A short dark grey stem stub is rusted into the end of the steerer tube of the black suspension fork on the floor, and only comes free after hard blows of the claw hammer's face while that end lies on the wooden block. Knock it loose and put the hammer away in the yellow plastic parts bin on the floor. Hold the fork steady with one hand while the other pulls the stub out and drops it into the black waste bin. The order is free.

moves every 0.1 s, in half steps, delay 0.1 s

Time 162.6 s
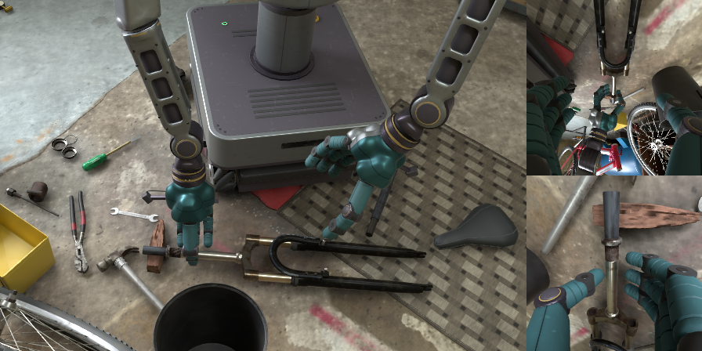C550 R477836466505596474499526597042t500464732i537534734m500534735r463534734e448649520 L559770465452588499501500400176t500603732i537399735m500399734r463399735e615587497

hold
Rt500502500i500498500m500497500r500498500
Rt500505500i500496500m500495500r500496500
Ri500496500m500495500r500496500
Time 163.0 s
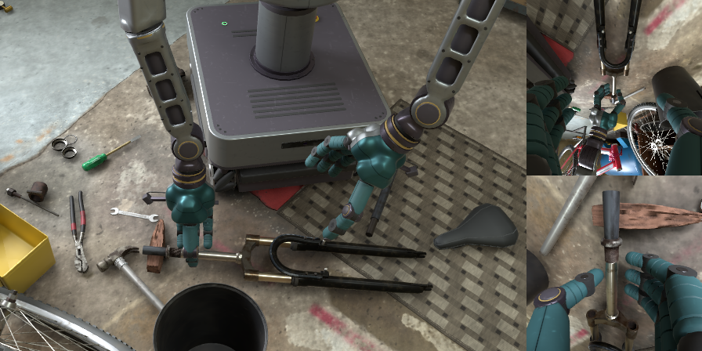C550 R477837465504596474499526596042t500464732i537534734m500534735r463534734e449649520 L559770465452588500501500400176t500603732i537399735m500399734r463399735e615587497

Rt500504500i500496500m500495500r500496500
Rt500504500i500496500m500495500r500496500
Rt500499500i500496500m500495500r500496500
Rt500499500i500496500m500495500r500496500
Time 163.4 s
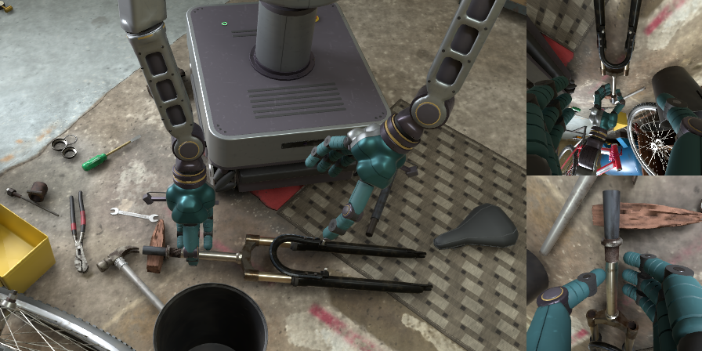C550 R477837465504596474499526596031t500468732i537529734m500528735r463529734e450649520 L559770465452588500501500400176t500603732i537399735m500399734r463399735e615587497

Ri500496500m500495500r500496500
R500496500i500496500m500495500r500496500
Ri500496500m500495500r500496500
Ri500496500m500495500r500496500
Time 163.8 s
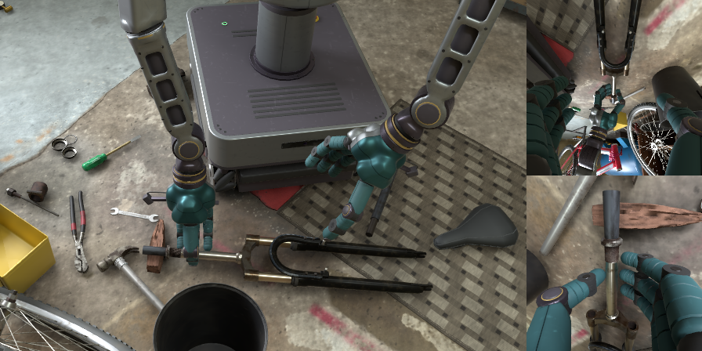C550 R477837465504596474499526596026t500467732i537524734m500522735r463524734e450649520 L559770465452588500501500400176t500603732i537399735m500399734r463399735e615587497

Ri500496500m500495500r500496500
Ri500496500m500499500r500496500
Ri500496500r500496500
Ri500495500r500496500
Ri500501500m500500499r500501500
Rt500507498i500497499m500495498r500498499
Rt500514495i500494497m500491497r500494497
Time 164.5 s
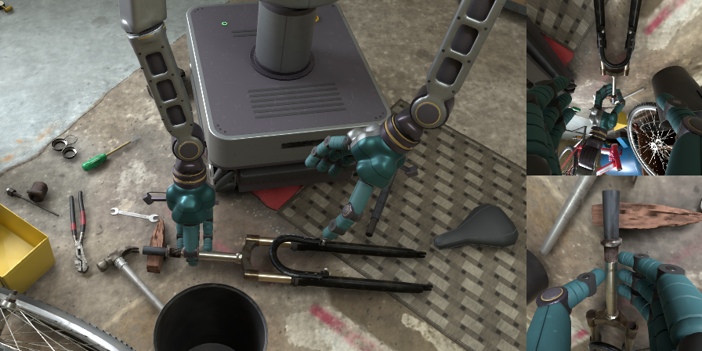C550 R477837465504596474499526596024t500467732i537519735m500519735r463519735e450649520 L559770465452588500501500400176t500603732i537399735m500399734r463399735e615587497

Rt500519493i500490496m500488496r500490496
Ri500490496
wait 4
R500492500
hold
hold
R500490500
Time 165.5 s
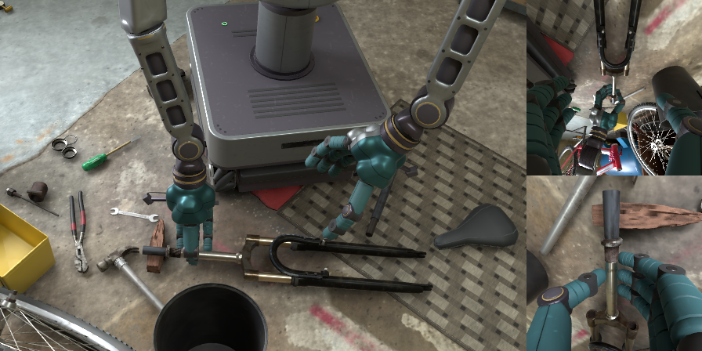C550 R477837465504596474499526597019t500470731i537518734m500518734r463518734e450649519 L559770465452588500501500400176t500603732i537399735m500399734r463399735e615587497

R502486501
R502478501499500502500
R503470499498500504500
R505454498500500506500
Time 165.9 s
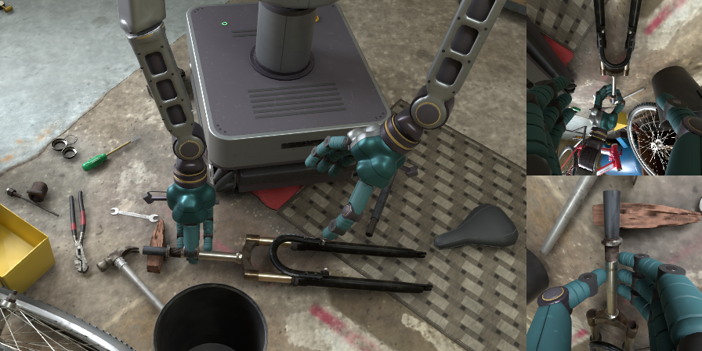C550 R477836465503597474499526597019t500471731i537519734m500518735r463516733e449648519 L559770465452588500501500400176t500603732i537399735m500399734r463399735e615587497

R508442497499500508500i500488496m500487495r500495499
R510430496500498511500t500504500i500494499m500494499
R515420500501498513500t500500501
R518414499500500515500t500488506i500507503m500505503r500506503
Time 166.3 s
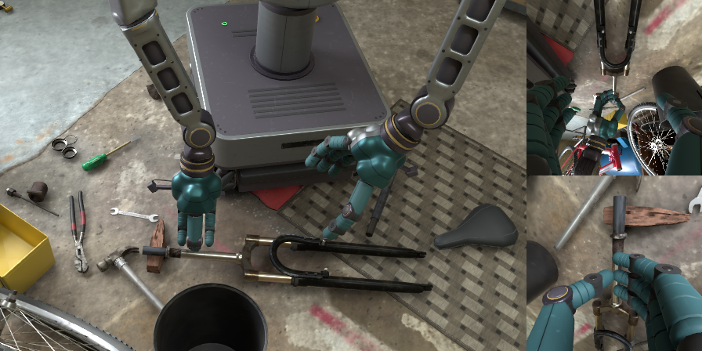C550 R478824465497596473497527596000t500484726i537509731m500509732r463510731e442640514 L559770465452588500501500400176t500603732i537399735m500399734r463399735e615587497

R513444501t500494505i500501503m500500502r500502503
R506478502
R499498502502500501500t500501502i500497501r500497501
Rt500503501i500497500r500496500
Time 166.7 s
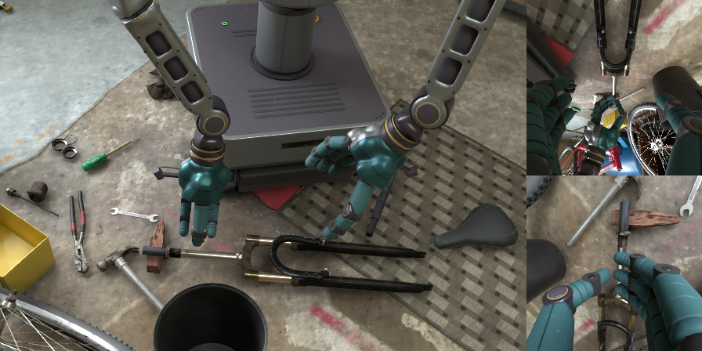C550 R480815465492596474496526596004t500477731i537511735m500510735r463512734e439633508 L559770465452588500501500400176t500603732i537399735m500399734r463399735e615587497

Rt500504500m500499500
R499498502t500499500i500509500m500510500r500508500
R497502501499500497500t500493500i500515500m500515500r500515500
R495506502500500496500t500487500i500516500m500516500r500516500
